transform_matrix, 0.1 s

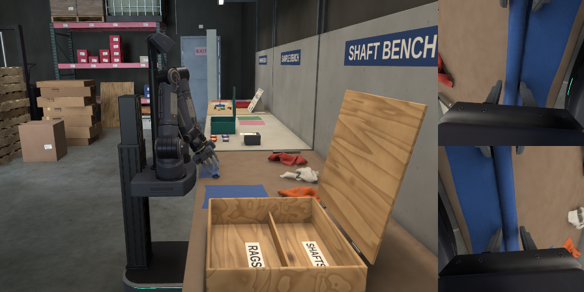R 277 -67 827, 55 -2 -84, 84 0 55, 38. L 278 78 828, 51 1 -86, -86 0 -51, 38. Base. Camera 295 -1817 1374, 1 97 -23, 100 -1 -1
right matrix: 0.011 0.838 0.546 0.277 1.000 -0.002 -0.017 -0.067 -0.013 0.546 -0.838 0.827; gripper: 0.038
left matrix: 0.009 -0.862 0.507 0.278 -1.000 -0.003 0.012 0.078 -0.009 -0.507 -0.862 0.828; gripper: 0.038
base: 0.000 0.000 0.000

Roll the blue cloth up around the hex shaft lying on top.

right matrix: 0.010 0.898 0.441 0.278 1.000 -0.006 -0.011 -0.064 -0.008 0.441 -0.898 0.827
left matrix: 0.008 -0.914 0.406 0.280 -1.000 -0.007 0.004 0.077 -0.001 -0.406 -0.914 0.828
